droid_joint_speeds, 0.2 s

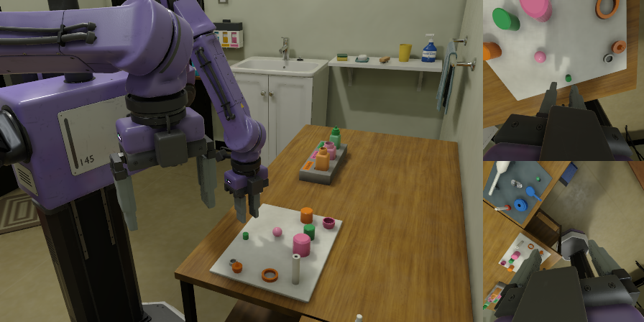R joints 138 20 50 72 102 110 -160, 556 -150 329, 0 0 -100, -36 -93 0, 94. L joints 157 -15 6 129 31 -33 -15, 384 190 74, -1 1 -100, -25 -97 -1, 27. Torso joints 685. Base. Camera 921 -404 595, -62 66 -43, 74 67 -3

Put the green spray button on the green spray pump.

[0.00, 0.02, 0.00, 0.02, 0.00, -0.01, 0.01, 0.00, -0.10, 0.09, 0.08, -0.02, -0.33, 0.15, 0.28, 0.72, 0.003, 0.000, 0.000, 0.00]
